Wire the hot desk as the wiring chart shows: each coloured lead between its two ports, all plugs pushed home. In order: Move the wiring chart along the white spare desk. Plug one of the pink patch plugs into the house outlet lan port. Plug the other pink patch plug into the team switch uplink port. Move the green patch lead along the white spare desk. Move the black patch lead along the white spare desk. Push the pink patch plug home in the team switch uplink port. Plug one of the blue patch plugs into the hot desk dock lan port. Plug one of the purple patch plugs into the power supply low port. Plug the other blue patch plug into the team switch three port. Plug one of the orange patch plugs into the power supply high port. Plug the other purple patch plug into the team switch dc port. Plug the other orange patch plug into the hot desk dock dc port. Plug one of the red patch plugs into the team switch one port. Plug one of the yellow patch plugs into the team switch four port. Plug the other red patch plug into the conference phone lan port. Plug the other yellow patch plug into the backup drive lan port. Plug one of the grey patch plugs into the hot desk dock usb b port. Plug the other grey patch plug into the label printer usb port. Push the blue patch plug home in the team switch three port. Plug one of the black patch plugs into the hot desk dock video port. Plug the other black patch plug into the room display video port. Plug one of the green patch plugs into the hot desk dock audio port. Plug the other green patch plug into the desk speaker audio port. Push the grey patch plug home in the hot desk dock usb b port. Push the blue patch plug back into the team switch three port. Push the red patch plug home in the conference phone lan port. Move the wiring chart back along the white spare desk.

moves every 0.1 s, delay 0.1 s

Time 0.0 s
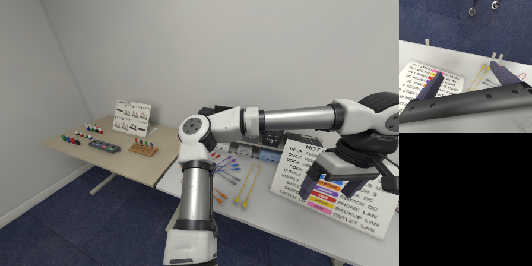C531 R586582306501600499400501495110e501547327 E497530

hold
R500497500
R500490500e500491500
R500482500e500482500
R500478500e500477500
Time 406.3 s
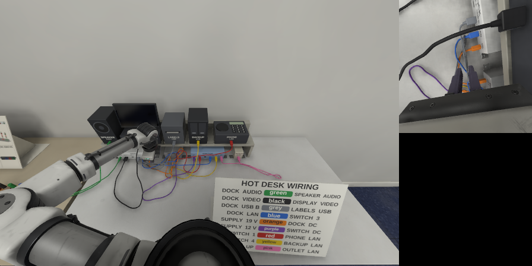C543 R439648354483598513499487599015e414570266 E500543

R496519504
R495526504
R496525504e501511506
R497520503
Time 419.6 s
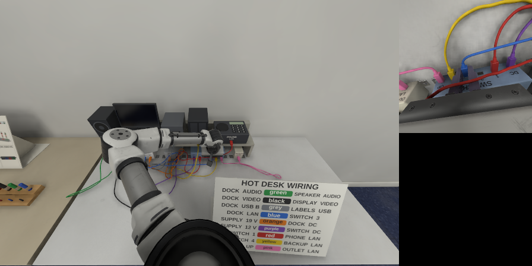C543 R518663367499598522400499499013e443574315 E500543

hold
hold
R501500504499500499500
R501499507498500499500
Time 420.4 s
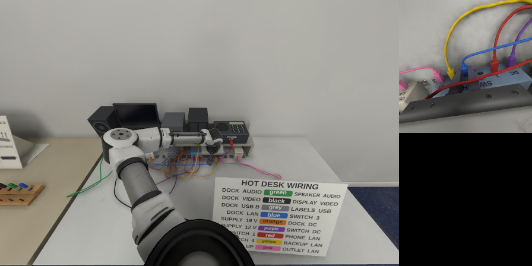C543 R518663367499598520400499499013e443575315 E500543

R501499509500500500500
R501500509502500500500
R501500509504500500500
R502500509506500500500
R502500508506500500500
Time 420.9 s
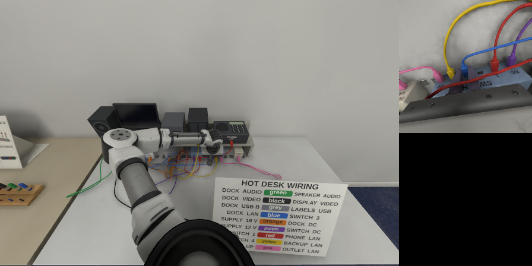C543 R518663368499597523400499499013e443575315 E500543

R502500506505500500500
R501500506503500499500
R501499506500500499500
R501499503499500499500e503495502
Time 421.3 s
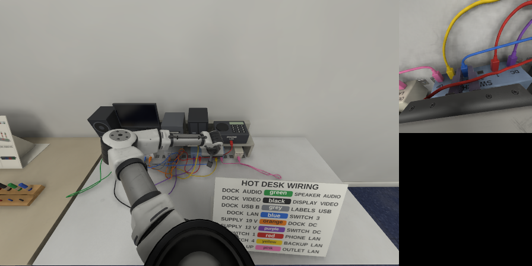C543 R518664368499597525400499499013e443575315 E500543

R501499501499500500500e503496502
hold
hold
hold
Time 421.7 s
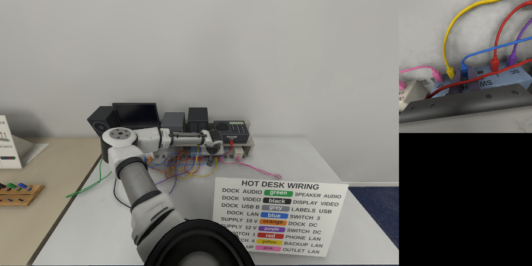C543 R518663367499597523400499499013e443574315 E500543

R502499500
R501499498
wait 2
R501500499500500500512
R502500500
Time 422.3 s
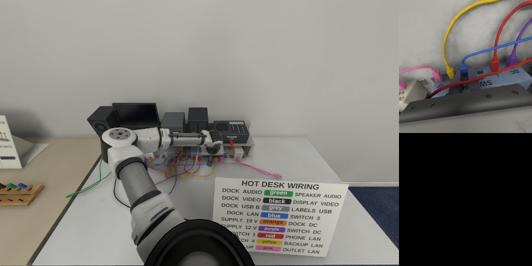C543 R518663367499597524400499499013e443574315 E500543

hold
hold
hold
hold
hold
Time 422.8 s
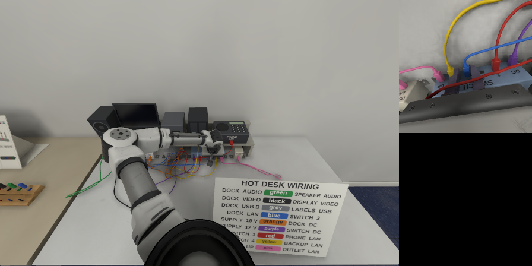C543 R518663367499597524400499499025e443574315 E500543

hold
R499500501
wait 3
R500489498
R500476496
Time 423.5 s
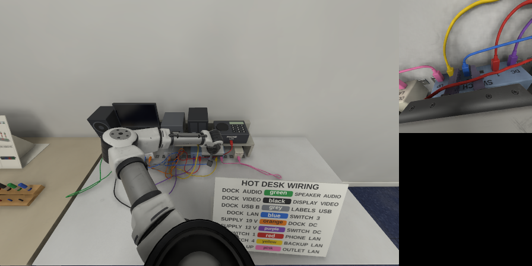C543 R518663368499597524400499499025e443574315 E500543

R499462495e495477493
R500454496e496471492
R502450498500500500500e498469492
R505450498501500500500e500473493
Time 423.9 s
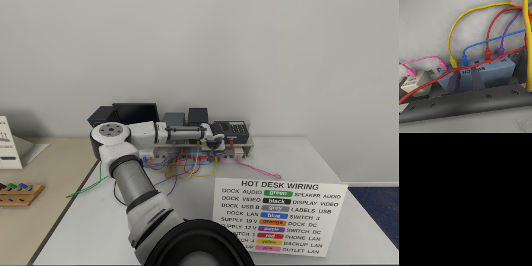C543 R518649366499597524400499499025e441566312 E500543

R510450499503500500500e503474495
R518454499505500500500e508475499
R530466502506500500500e517482509
R540480506506500500500e528489519
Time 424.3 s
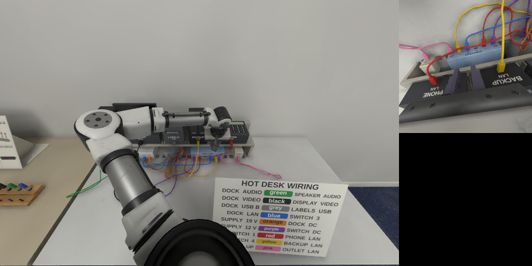C543 R522628365499596528400499499025e443554310 E500543

R543493508505500500500e532495523
R541500508504500500500e531499522
R531503506
R520504504501500500500
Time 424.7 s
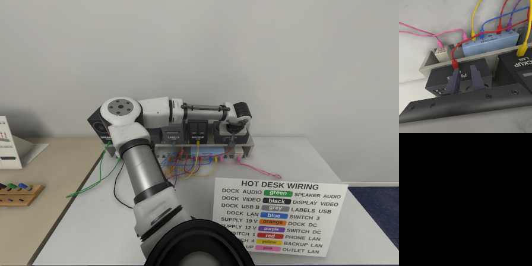C543 R539623368498593536400499499025e455552319 E500543

R510503502
hold
hold
hold
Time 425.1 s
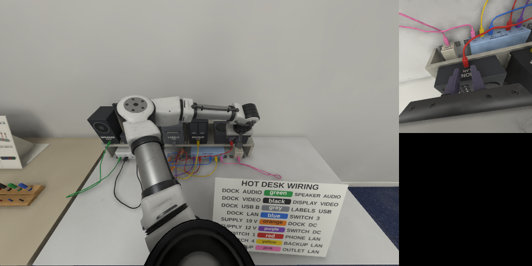C543 R544625370498593536400499499025e460553322 E500543

R500511502
R500521504
R499523503e502510504
R499517501
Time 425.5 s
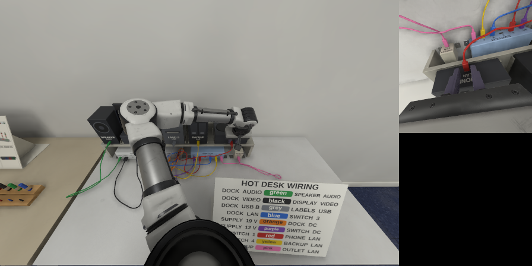C543 R544630370498593536400499499025e460555323 E500543

R500509500
hold
hold
R500500500501500500475
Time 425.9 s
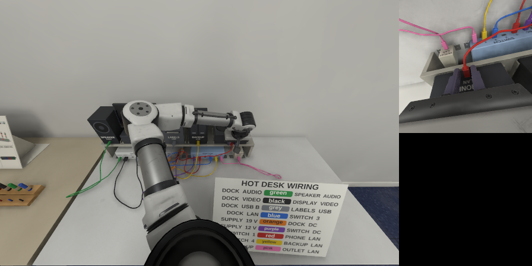C543 R544634371498593536400499499025e461557324 E500543

hold
R500500500500500500500
hold
R500500500
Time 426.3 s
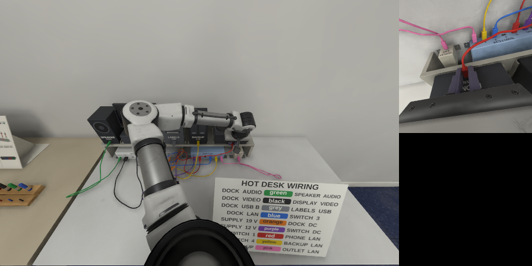C543 R544634371498593537400499499014e460557324 E500543

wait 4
R500500499
hold
hold
R500500501
R500500504
R500500505
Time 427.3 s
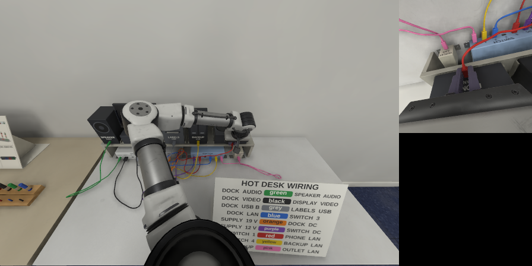C543 R544634371498593537400499499013e460557324 E500543

R500500507
hold
hold
R500500504
R500500502
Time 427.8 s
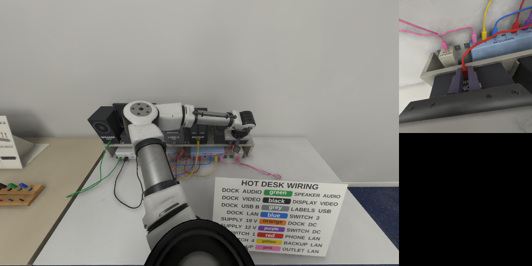C543 R544634371498593535400499499013e461558324 E500543

R500500501
hold
hold
R500500501500500500512
hold
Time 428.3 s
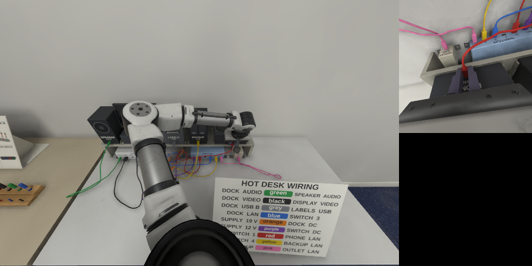C543 R544633371499593536400499499013e460558324 E500543

hold
hold
hold
hold
hold
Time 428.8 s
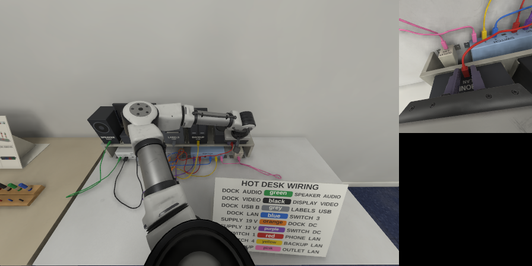C543 R544633371499593536400499499025e460558324 E500543

hold
R501487497
R501472494500502499500e497484493
R502458489498507498500e490480488
R503451484496513496521e483483484
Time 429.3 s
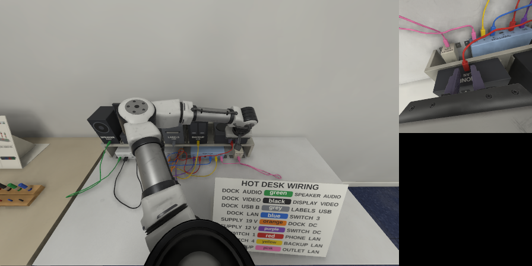C543 R544623368501593536400500503025e458552321 E500543

R506451481494520494500e479491484
R508454479493526493500e480501487
R509457478491529493500e484508492
R510462475490530494500e492512499
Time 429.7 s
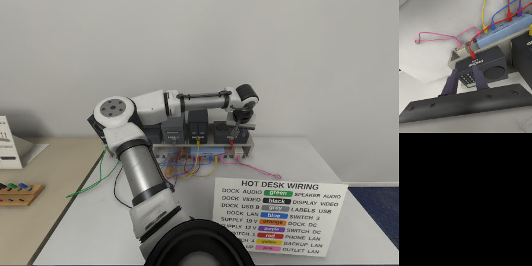C543 R547606361518595525406509531040e452550316 E500543

R513473469489531495500e499515505
R517485461488532495500e506518510
R519494457487532497500e511520514
R519499456487531498500e518518517
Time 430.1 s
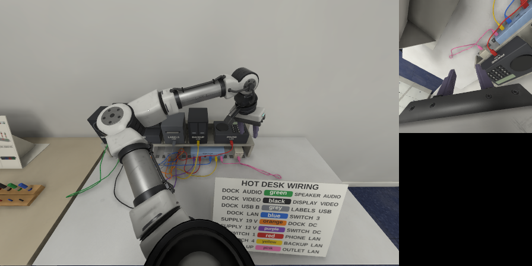C543 R553595347530595498430524567046e451556317 E500543

R520501455488531500500
R519501454488531501500
R519500454488532502500
R518501455489531503500e540508519
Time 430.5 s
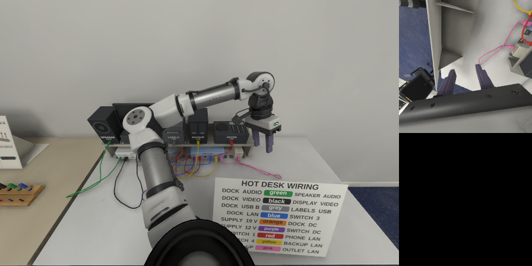C543 R561595328522592468465538586046e460563325 E500543

R517501459490528504500e540504516
R515500464491525504500e539502513
R511500472493519503500e533505510
R507500481496513502500e524502506
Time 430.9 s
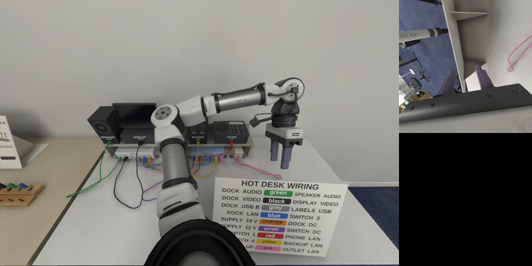C543 R568595310500586450500550586046e480566333 E500543

R504500490498507501500
hold
R500500500
hold
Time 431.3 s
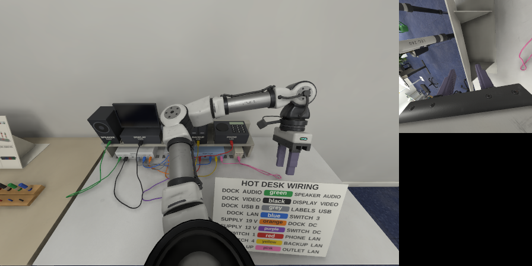C543 R569595308496586448505552585046e484566334 E500543

R500501499
R500509492
R499519485
R499526481
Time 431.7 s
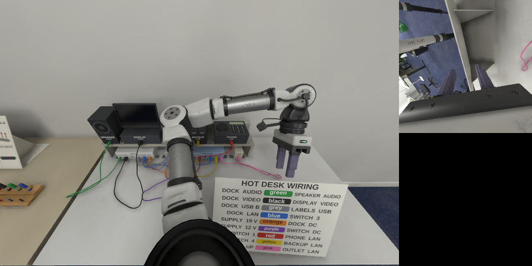C543 R569598306496586448505552585046e483567334 E500543

R499528481500500500478
R499525485e496509500
R499518489e498507500
R499509494e499504500
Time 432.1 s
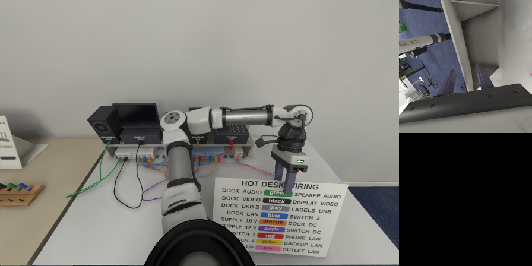C543 R568608299496586449505552586042e482572334 E500543

R500503498
hold
R500500500500500500476
hold
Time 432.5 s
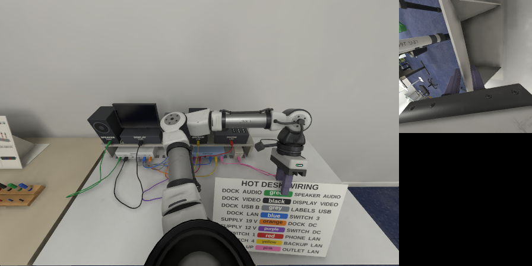C543 R568610298496586449505552585017e482574334 E500543

hold
hold
hold
hold
R500492501
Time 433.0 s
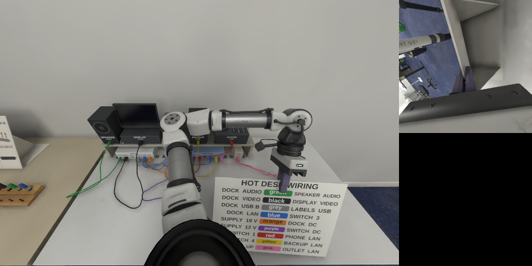C543 R568610298496586449505551586003e482573334 E500543

R499484504
R497483515499501500500
R495487528
R494493538500501500500e497497499
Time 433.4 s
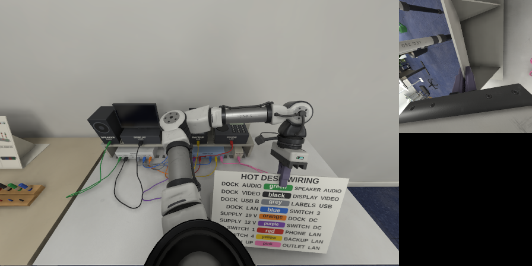C543 R567605302495586449506552586003e482572334 E500543

R493497542500502500500e497496499
R492499542e497488498
R493500538500501500500e498486498
R495506529e499494499
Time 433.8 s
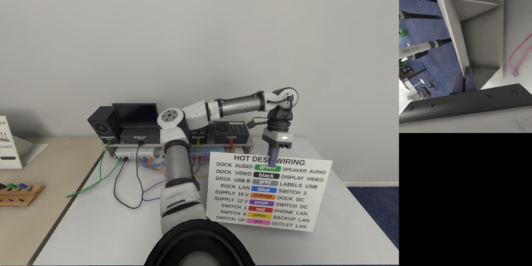C543 R564604321494586449508552585003e480568333 E500543

R497513518500501500500e499503500
R498514508
R500511503
R500506500
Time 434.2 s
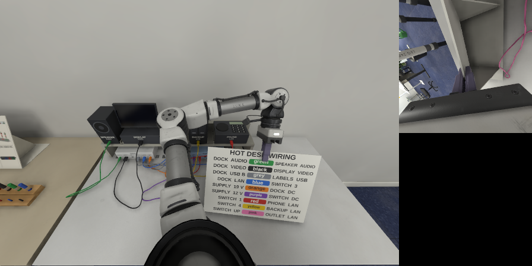C543 R563608326493586449508551585003e480569333 E500543

hold
hold
hold
R500500500500500499537
R501500501500500500500
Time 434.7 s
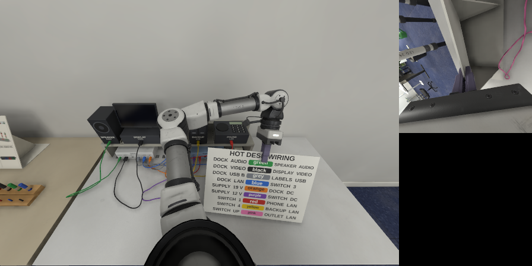C543 R563609326493586450508551586003e480570334 E500543

hold
hold
hold
hold
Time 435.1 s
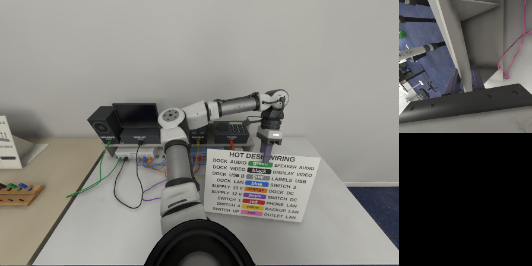C543 R564609326493586449508551586038e480570334 E500543

hold
hold
R500488506e502488499
R500476514500499499500e503473497
R496466519500497499500e499471495
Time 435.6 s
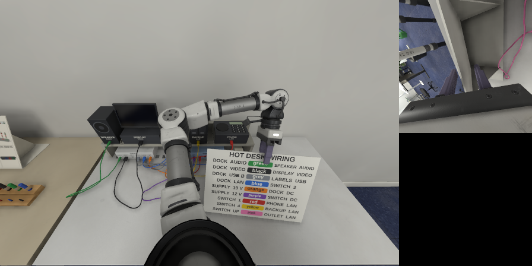C543 R563608327493586449508551585040e481568334 E500543

R487466520501493499500e490477493
R469477515503486498500e463486486
R453491509506480498540e439492476
R444498505507477498540e430495467
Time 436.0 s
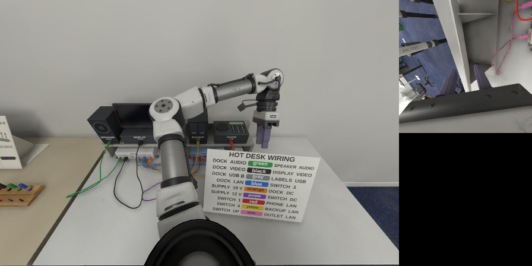C543 R557595334500587451499549587040e474558330 E500543

R444500505508477499540e433495461
R444499505508477499540e439496457
R444499505507476500540e444498453
R444500505507476501540e451497450
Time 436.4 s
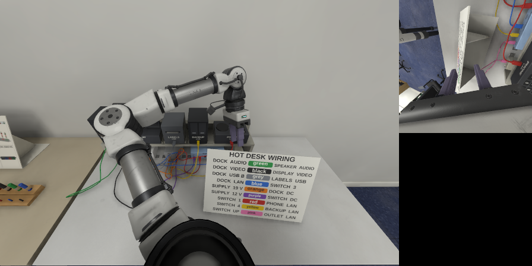C543 R531595337518592466467538586040e440556309 E500543

R444500505507477502540e457497448
R444500504507477502540e463497447
R444500504507477503540e468498447
R444500504507477503529e474497447
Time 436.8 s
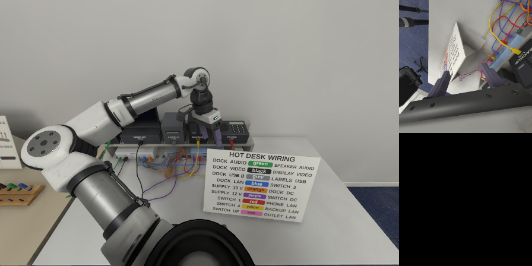C543 R510595338525595482441530575081e427555292 E500543

R444501504507478504500e479498449
R444500504507478505500e484498452
R444500503506477505500e488497454
R444501503506477505500e492496457
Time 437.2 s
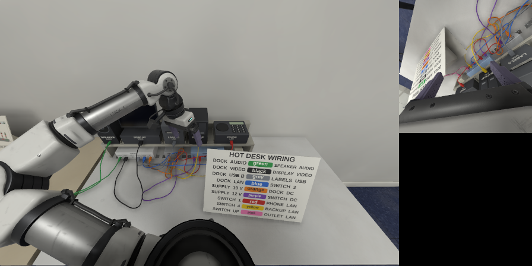C543 R487595340523597500418519554110e418555270 E500543

R444503503505477506500e494497461
R448512503505477507500e497497467
R454522503504477507500e498498473
R466532503503480506500e498503482
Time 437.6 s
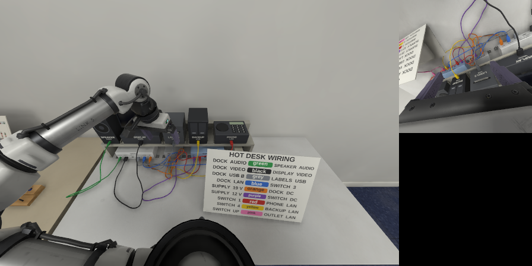C543 R464597341512598514403508524110e415554253 E500543

R477537502503485505500e498507490
R488533501502490503500e498508495
R494524500501495502500
R498513500500498501500
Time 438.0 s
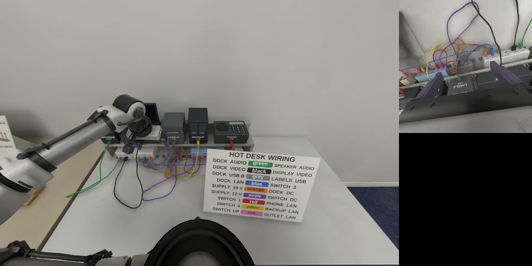C543 R453611341501598519400501501110e415556248 E500543

R500505500
hold
hold
hold
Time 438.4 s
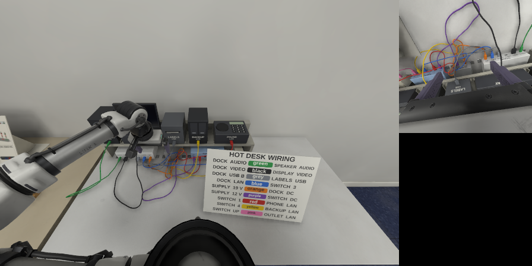C543 R453614341500598519400500499110e414557248 E500543

hold
hold
hold
hold
